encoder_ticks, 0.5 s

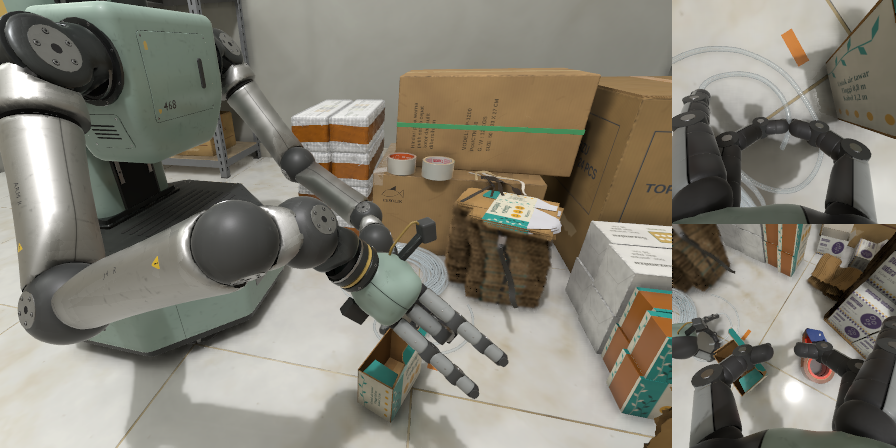R joints 23 30 2 98 -72 -40 141, 666 -278 276, 67 32 -67, 51 -86 10, 21, tips 0 -20 129, 23 102 129, 0 18 130, -23 102 129. L joints 34 1 -47 57 -27 -52 123, 632 -56 20, 39 -20 -90, -63 -77 -10, 0, tips 0 14 129, 23 -86 142, 0 -2 131, -23 -92 138. Torso joints 80. Camera 627 -646 603, -24 86 -46, 97 25 -3
2313,2392,2075,3163,1226,1595,3648,21,0,-20,129,23,102,129,0,18,130,-23,102,129,2439,2056,1512,2699,1736,1454,3445,0,0,14,129,23,-86,142,0,-2,131,-23,-92,138,80

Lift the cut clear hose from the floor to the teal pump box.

2313,2392,2075,3163,1227,1595,3647,21,0,-20,129,23,102,129,0,19,130,-23,102,129,2431,2073,1575,2858,1625,1329,3469,0,0,9,127,23,-91,140,0,4,127,-23,-89,139,81
